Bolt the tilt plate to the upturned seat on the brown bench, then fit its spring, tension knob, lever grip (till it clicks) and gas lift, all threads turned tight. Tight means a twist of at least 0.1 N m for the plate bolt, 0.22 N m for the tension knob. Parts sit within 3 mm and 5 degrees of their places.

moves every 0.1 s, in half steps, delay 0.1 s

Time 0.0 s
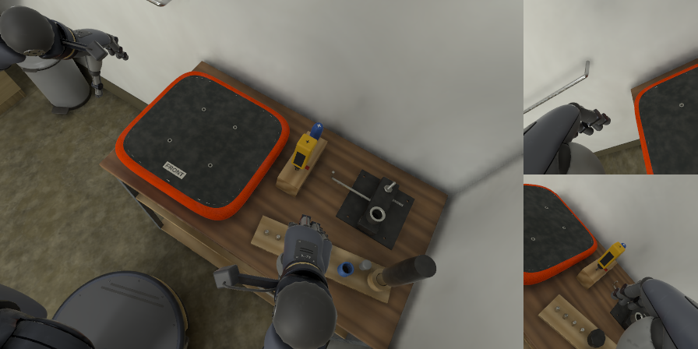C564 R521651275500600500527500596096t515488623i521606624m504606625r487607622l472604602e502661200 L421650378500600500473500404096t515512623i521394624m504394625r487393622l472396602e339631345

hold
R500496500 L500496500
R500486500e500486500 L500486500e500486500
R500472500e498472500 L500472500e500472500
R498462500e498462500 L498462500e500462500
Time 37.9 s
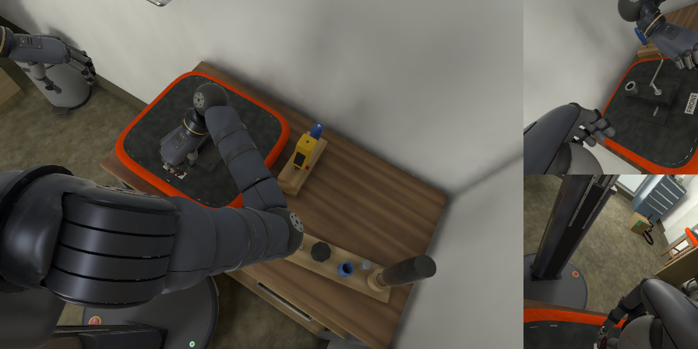C564 R459690338500600500417500445000t515536624i516558626m506543572r490540564l478539558e516649285 L399654373509599504407510464061t515491625i521415626m504415625r488414622l473412609e314644323

R432506580
R441510585
R457518591
R475528594
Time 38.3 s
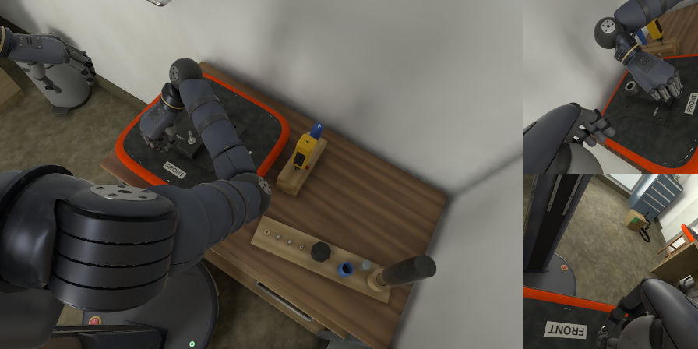C564 R445692359500600499417500445000t515536624i516558626m506543572r490540564l478539558e498649307 L399654373510599504407510464061t515491625i521415626m504415625r488414622l473412609e314644323

R490536581
R501542558e475470547
R504544532e488480529
R505542512
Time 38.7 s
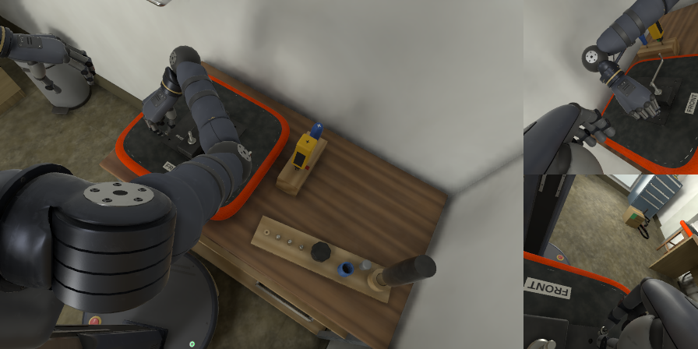C564 R443700372500600499417500445000t515536624i516558626m506543572r490540564l478539558e492644317 L399654373510599504407510464061t515491625i521415626m504415625r488414622l473412609e314644323

R500528500
hold
hold
hold
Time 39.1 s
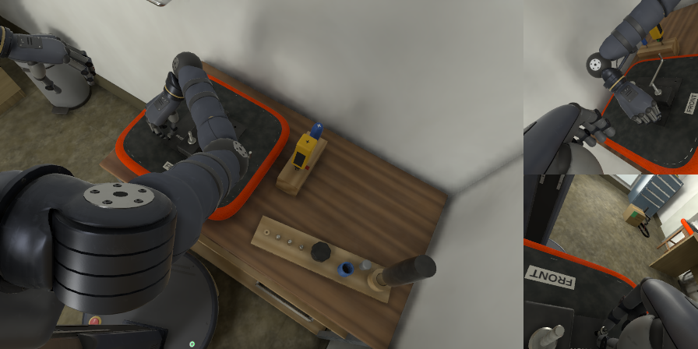C564 R443704373500600500417500445000t515536624i516558626m506543572r490540564l478539558e490643318 L399654373510599504407510464061t515491625i521415626m504415625r488414622l473412609e314644323

R498508498
R496518496
R496520496
R498514498
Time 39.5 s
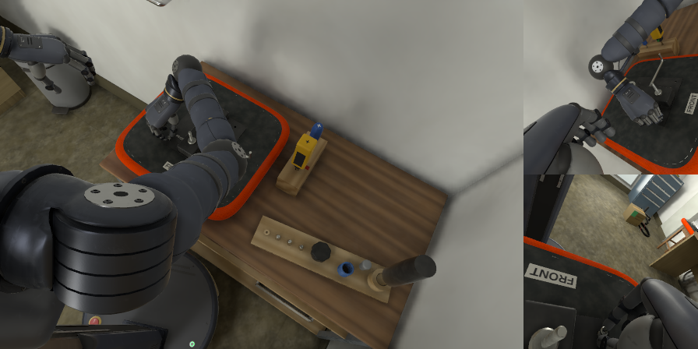C564 R443707372500600500417500445000t515536624i516558626m506543572r490540564l478539558e489644318 L399654373510599504407510464061t515491625i521415626m504415625r488414622l473412609e314644323

R500508500
hold
hold
hold
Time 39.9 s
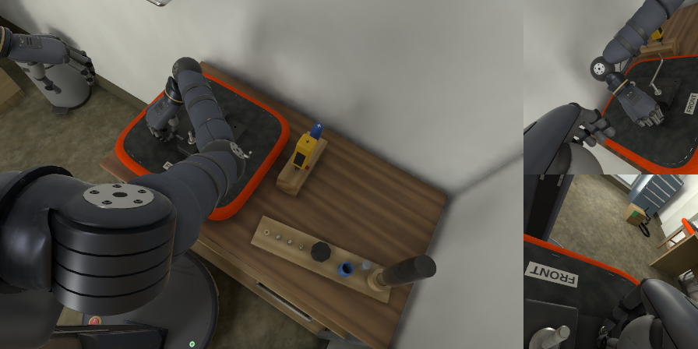C564 R443708372500600500417500445000t515536624i516557626m506543572r490540564l478539558e488644318 L399654373510599504407510464061t515491625i521415626m504415625r488414622l473412609e314644323

Rt500501500i500499500
Rt500499500i499500500
Rt500498500i500502500
Rt500497500i500503500
